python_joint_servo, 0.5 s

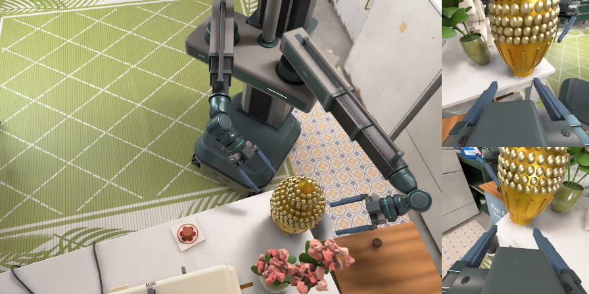R joints -31 51 70 52 -57 -67, 527 303 89, 13 85 -52, 99 -15 1, 80. L joints 58 116 139 57 -109 -102, 518 559 89, 50 -70 -52, -81 -58 0, 80. Torso joints 520. Camera 1041 439 1170, -43 -26 -86, -54 84 2
right.servo_j([-0.546, 0.051, 0.070, 0.905, -0.987, -1.172])
right.gripper.move(0.080)
left.servo_j([1.010, 0.116, 0.139, 0.995, -1.902, -1.776])
left.gripper.move(0.080)
torso.move(0.520)

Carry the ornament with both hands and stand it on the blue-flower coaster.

right.servo_j([-0.547, 0.033, 0.052, 0.962, -0.967, -1.202])
left.servo_j([1.026, 0.120, 0.143, 1.048, -1.928, -1.765])
